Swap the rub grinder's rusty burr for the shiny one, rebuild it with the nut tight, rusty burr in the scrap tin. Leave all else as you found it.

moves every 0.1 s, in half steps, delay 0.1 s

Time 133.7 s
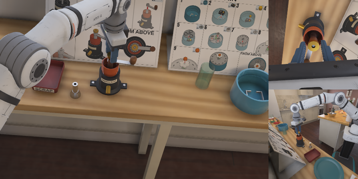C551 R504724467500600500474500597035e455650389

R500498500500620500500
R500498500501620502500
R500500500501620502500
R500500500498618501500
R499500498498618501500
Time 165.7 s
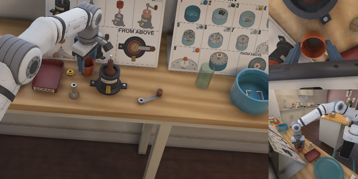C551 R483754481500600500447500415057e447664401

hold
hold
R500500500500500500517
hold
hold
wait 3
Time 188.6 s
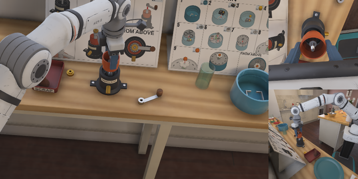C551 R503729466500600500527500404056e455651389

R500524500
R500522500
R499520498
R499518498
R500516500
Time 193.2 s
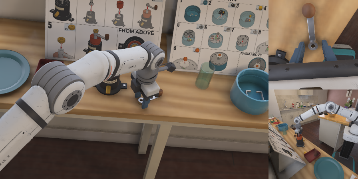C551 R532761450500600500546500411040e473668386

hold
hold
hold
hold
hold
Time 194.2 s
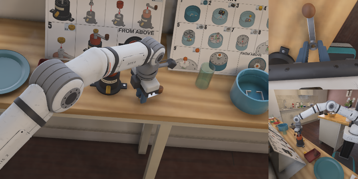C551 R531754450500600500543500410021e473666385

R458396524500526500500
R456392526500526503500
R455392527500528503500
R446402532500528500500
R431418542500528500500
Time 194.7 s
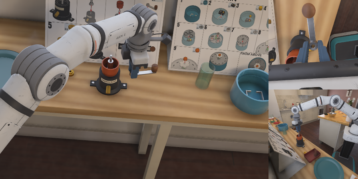C551 R521728457500600500521500402021e465655384

R423438545500524500500
R428460544498522501500
R446486532500518500500
R467510520500514500500
R485518507
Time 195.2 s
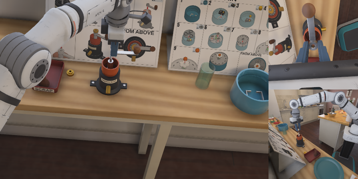C551 R504718466500600500501500400021e455650388

hold
hold
hold
hold
R500506500
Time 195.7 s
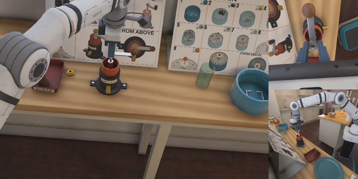C551 R503720467500600500500500400021e455650388

R500514500
R500518500
R500520500
R500526500
R499530498
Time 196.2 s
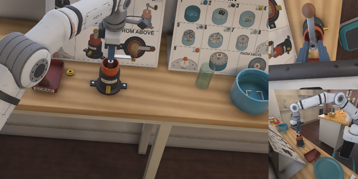C551 R503724467500600500500500400021e455650388

R500526500
R500518500
hold
hold
hold
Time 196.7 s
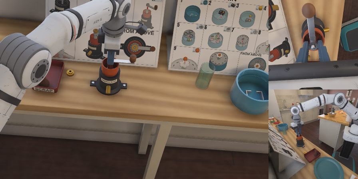C551 R503729467500600500500500400021e455651389

R502502499500500500515
hold
hold
R500500500
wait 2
R500492500
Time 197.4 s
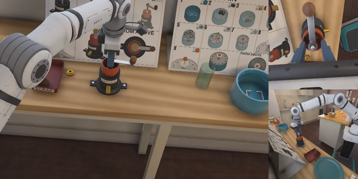C551 R503729467500600500500500400036e455651389

R500478500
R498460501502500499503
R497448500500500497500
R487456503499500493500
R471482509500500487500
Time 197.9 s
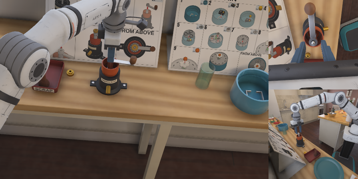C551 R503722467501600500500500400039e454649388

R449510516500502482500
R427530521499502477500
R417544525500500474500
R417558525498500473500
R424566521500500472500
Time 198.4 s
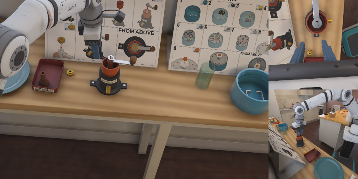C551 R490725471517599500499500400039e443643389

R430576519499500470500
R437578518500500472500
R444574517500500474500
R459562513501500479500
R475548508500500484500
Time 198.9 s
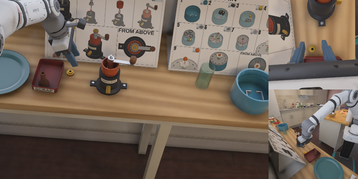C551 R473743476540592499499500400039e430646396

R488532502
R497514500500500497500
hold
hold
hold
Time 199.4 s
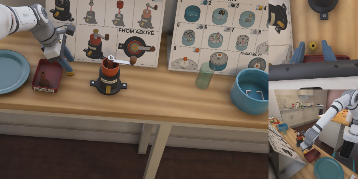C551 R469750477547588500499500400039e426649399

R501510502500502500497
R500520503500502500497
R497534503
R497538503500502500500
R497534500
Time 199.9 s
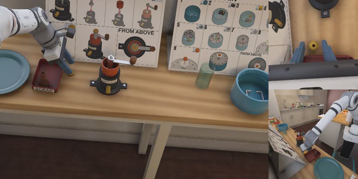C551 R469754477547588499498500400039e427651400

R498526501
R498516501
R500510500
hold
hold
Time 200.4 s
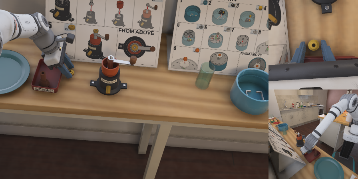C551 R469760478547588499497500400036e427655403

R500500500500500500464
hold
hold
hold
R500498500
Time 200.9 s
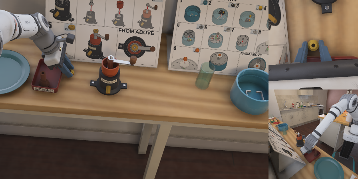C551 R469760478547588499497500400026e427655403

R500490497
R502480493500504503500
R503472485500512510500
R504468476502520519500
R504468468503524523500
R505470462505528525500
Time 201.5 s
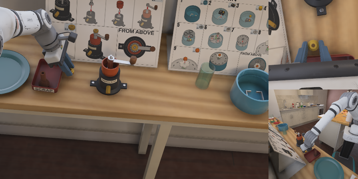C551 R469755475541591496490500401026e428652400

R505478462506530526500
R506486466509532526500
R506492466512532527500
R507492468512532527500
R504492468512530527500
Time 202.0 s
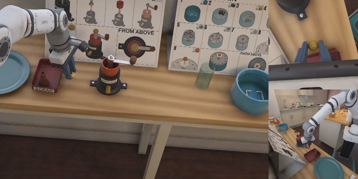C551 R471751466519598495465502406026e435644393

R506492469512530527500
R507496471513530525500
R507498474516528526500
R506500476522526526500
R508500478524524526500
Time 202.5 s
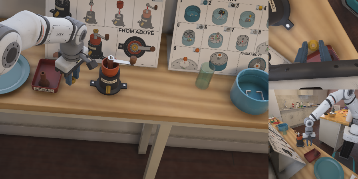C551 R472749459496600504442501419026e442639386

R510500481524522526500
R509502482523522525500
R509502485523522525500
R507502484523522522500
R510504487522520521500
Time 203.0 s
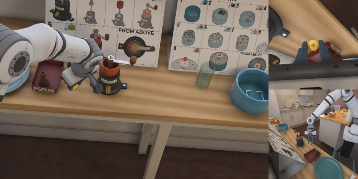C551 R474750454477594527426501432026e449635378

R508506488522516521500
R506506492522510521500
R508508494527506520500
R507510496529504520500
R510514497531504521500
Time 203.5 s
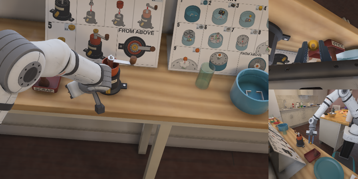C551 R476751452465581548419500442026e456636374

R509514498532504523500
R509514498535504523500
R509510498533504522500
R509510498528502518500
R504512499519502513500
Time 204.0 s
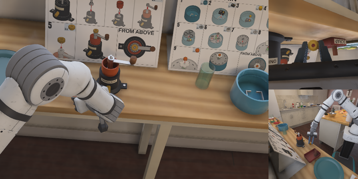C551 R478755451453554570417500445026e469647373

R503516497511502507500
R502512499
R502506499501500502500
hold
hold
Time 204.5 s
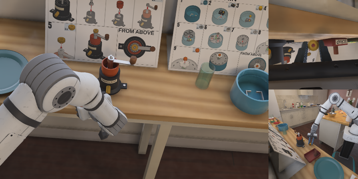C551 R479757451452547574416500445026e472650374

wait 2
R500502500
R500504500
R500504500
R500502500
R500502500
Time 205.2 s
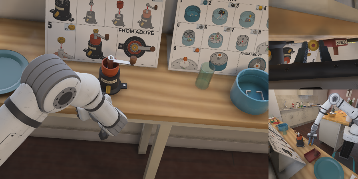C551 R479758451451547574416500445026e472651374

R500504500
R500504500
hold
R499504498
hold
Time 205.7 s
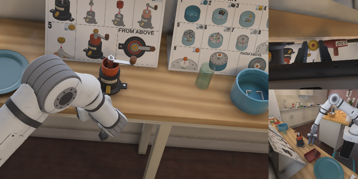C551 R479759451451547574416500445026e472651375

R500500500
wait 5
R500500500500500500512
hold
hold
hold
hold
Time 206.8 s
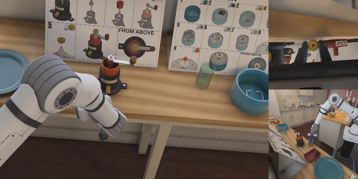C551 R479759451451547574416500445026e472651375

hold
hold
hold
hold
hold
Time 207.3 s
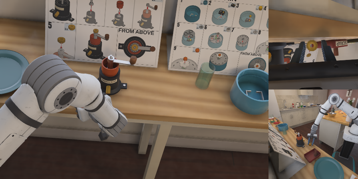C551 R479759451451547574416500445038e472651375

hold
R500494500497500497505
R501488502492500494500
R501486504488498492500
R498490504484498490500
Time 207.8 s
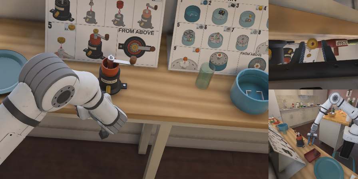C551 R479757451453550572416500445042e471650374

R498492504479500487500
R497488503472500482500
R497486503468500480500
R497486505467500478500
R498490504469500479500
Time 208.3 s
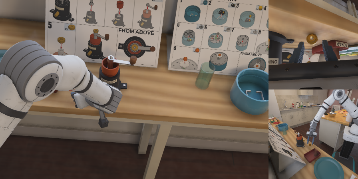C551 R479755452461571559417500445043e463642374

R498490504471500480500
R498494501472500482500
R501496502472500482500
R500500500472500482500
R500498500472500482500
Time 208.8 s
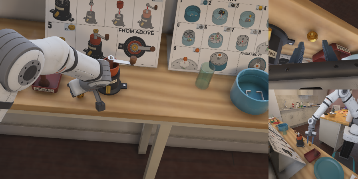C551 R478753453474588539417500445043e454636376

R500498500473500483500
R500498500475500482500
R500500500476500484500
R500500500479500487500
R500500497480500488500
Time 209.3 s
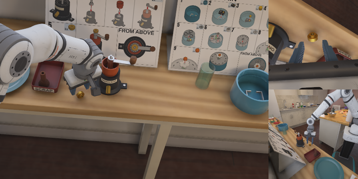C551 R478753453489598517417500445043e448637380

R500500497481500487500
R499500498481500487500
R500500500483500488500
R502500499483500488500
R502500499483500488500
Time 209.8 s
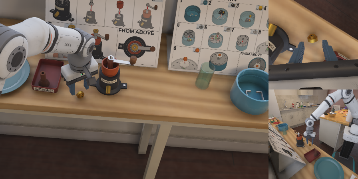C551 R479753452499600503416501445043e445638384

R499500498481500490500
R500502500481500490500
R500502500483500488500
R500502497483500488500
R499502498480500488500
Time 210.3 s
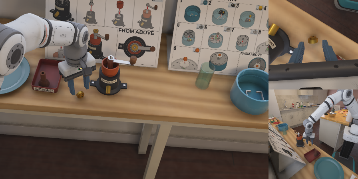C551 R479753452510599486416500445043e442643389

R502502499477500485500
R500502500473498483500
R500502497471498480500
R500502497467500478500
R502502499467500478500
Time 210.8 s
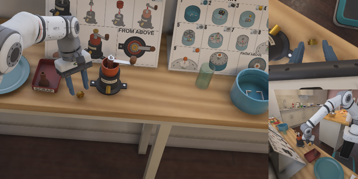C551 R479754452522592467417500445043e439650396

R500502500473500483500
R500502500483500488500
hold
hold
hold
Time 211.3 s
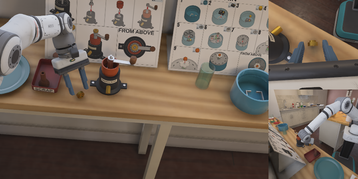C551 R479754452532582452417500445043e437659403

R502506499500502500500
R503516497
R503522497500502500500
R503522497500502500500
R502518499
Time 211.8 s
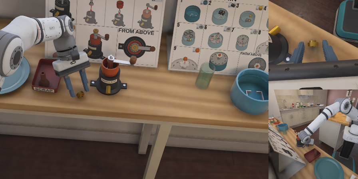C551 R479757451531582452416500446043e437661403

R501512502
hold
R500502500
hold
R499500498500500500460
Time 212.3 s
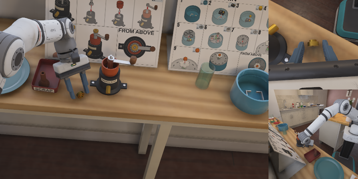C551 R480759452531582452416500446043e438663404

R500498500500500500460
R500498500500500500460
R500500500500500500464
hold
hold
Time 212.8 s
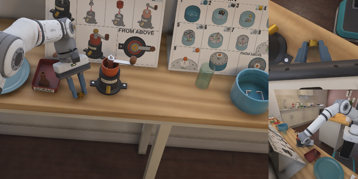C551 R480759452531582452416500446025e438663404

R500498500
R500492500503500503500
R500486500508500506500
R500480500516500510500
R498480501524500514500
R498480501530500517500
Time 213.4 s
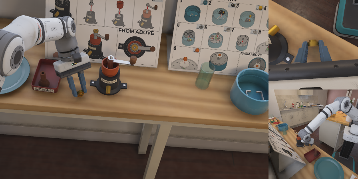C551 R479757452527586458416500446025e438659402

R498484501533500522500
R497486503535500523500
R498488501536502522500
R497490503536502522500
R498492501536500522500
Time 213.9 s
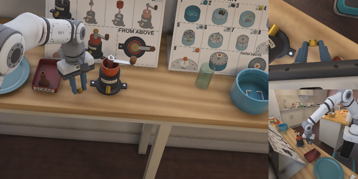C551 R479753452510598485415501447025e442645391

R498496501536500522500
R498498501536500525500
R498498501536500525500
R500498503536500522500
R498500501536500522500
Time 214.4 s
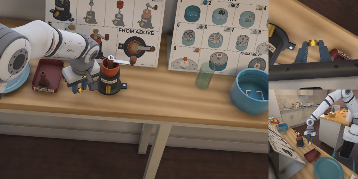C551 R478753453488598519416500446025e448636380

R498500501536500522500
R498502501536500522500
R498504501535500523500
R498506501535500523500
R498506501536500522500
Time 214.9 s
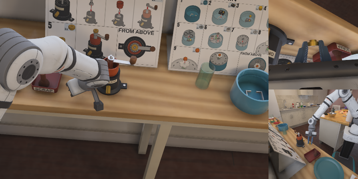C551 R478753453472585544416500446025e454636376

R498506501536500522500
R498508501535500520500
R501510502532500520500
R500512500526500515500
R500512500517500512500
